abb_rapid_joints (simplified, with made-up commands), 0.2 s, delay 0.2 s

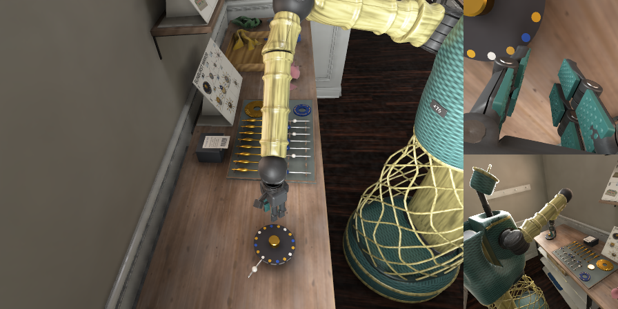R joints 112 9 42 96 -66 -46 52, 728 43 84, 0 0 -100, 27 -96 0, 35. Torso joints 720. Camera 869 554 966, -4 -68 -73, -97 20 -13
MoveAbsJ [111.7,8.8,41.9,95.9,-66.2,-46.5,52.4], v10, fine, tool0;
g_MoveTo 34.5;
Set_torso [720.3];

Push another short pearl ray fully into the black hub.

MoveAbsJ [118.6,14.9,32.4,111.1,-72.0,-37.6,71.6], v400, fine, tool0;
g_MoveTo 37.5;
Set_torso [718.5];
